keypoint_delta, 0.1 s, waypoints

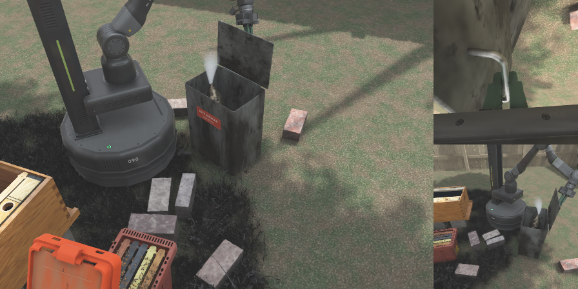R 128 883 1615, 11 84 -53, 66 34 67, 8. Camera 1471, -2 69 73, 100 2 0

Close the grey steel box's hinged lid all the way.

R451479435520529552516515548
